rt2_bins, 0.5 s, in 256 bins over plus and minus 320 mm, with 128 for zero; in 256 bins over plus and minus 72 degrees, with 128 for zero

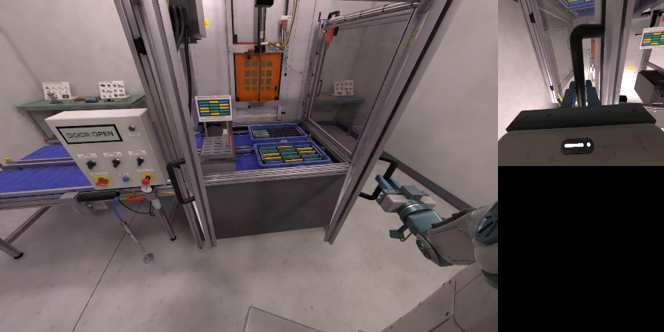R 526 -132 1268, 98 21 1, -21 98 -1, 18. Base. Head 16 35. Camera 7 174 1615, 78 23 -58, 28 -96 0

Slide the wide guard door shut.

0 147 175 128 128 128 137 255 128 128 128 128 128
